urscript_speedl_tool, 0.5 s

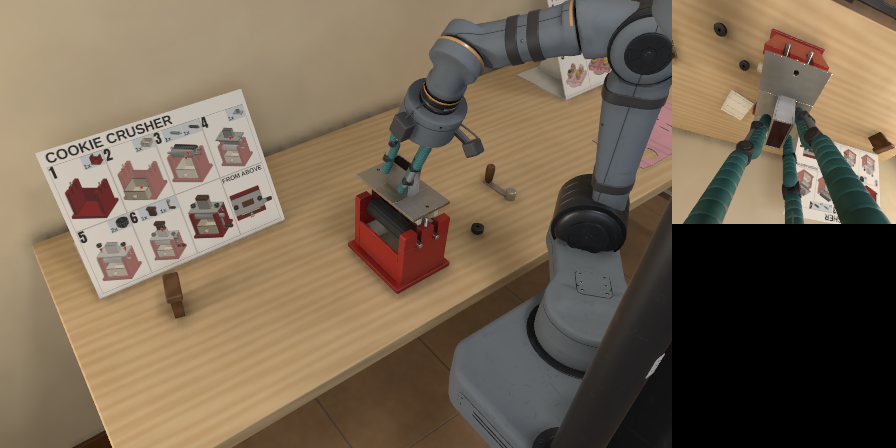R 114 649 860, -21 94 28, 7 30 -95, 41. Base. Camera 872, -1 67 74, 100 1 0

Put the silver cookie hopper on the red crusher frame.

speedl(in_tool([0.006, 0.003, 0.013, 0.00, 0.01, 0.04]), a=5)
rq_move(193)
set_base([0.000, 0.000, 0.000])
